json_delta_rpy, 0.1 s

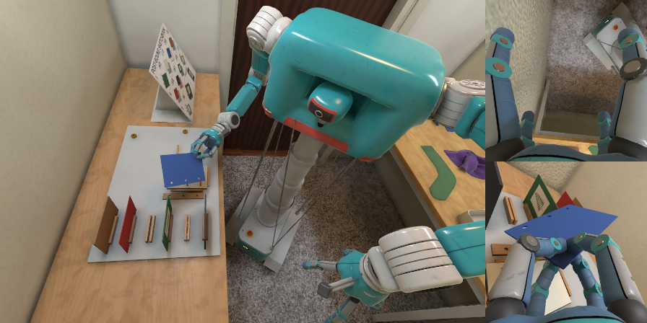R 320 -328 142, 100 -2 -8, -3 -99 -10, 1, tips 0 -7 119, 8 0 119, 0 7 119, -7 0 119. L 518 179 298, 0 0 -100, 0 -100 0, 126, tips 0 73 123, 73 0 123, 0 -73 123, -73 0 123. Base. Camera 714 -18 793, -57 -20 -79, -48 87 13

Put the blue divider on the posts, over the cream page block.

{"right": {"position": {"x": -9.2, "y": -2.5, "z": -6.3}, "rotation": {"roll": 3.5, "pitch": -0.1, "yaw": -2.4}, "grip": 0.00}, "left": {"position": {"x": -0.3, "y": 0.0, "z": 0.1}}}
